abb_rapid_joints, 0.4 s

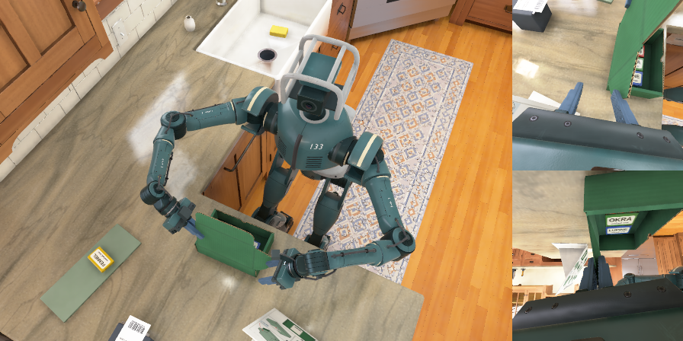R joints 98 43 -91 73 -39 71 -79, 553 -127 149, -2 79 -61, -97 -15 -17, 6. L joints 88 43 -67 87 105 -74 -41, 557 125 161, 23 -62 -75, -97 -16 -17, 52. Torso joints 347. Base. Camera 916 343 1402, -45 -30 -84, -53 85 -2
T_ROB_R: MoveAbsJ [97.6,42.9,-90.7,72.9,-38.8,71.3,-79.3], vmax, fine, tool0;
T_ROB_R: g_MoveTo 5.7;
T_ROB_L: MoveAbsJ [87.6,43.1,-66.8,86.5,104.9,-74.2,-41.1], vmax, fine, tool0;
T_ROB_L: g_MoveTo 52.2;
Set_torso [346.8];
Set_base [0.0,0.0,0.0];

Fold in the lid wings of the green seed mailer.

T_ROB_R: MoveAbsJ [97.4,43.1,-90.6,73.1,-38.7,71.0,-79.4], vmax, fine, tool0;
T_ROB_R: g_MoveTo 0.0;
T_ROB_L: MoveAbsJ [86.0,45.9,-66.9,98.9,102.1,-70.8,-31.9], vmax, fine, tool0;
T_ROB_L: g_MoveTo 52.4;
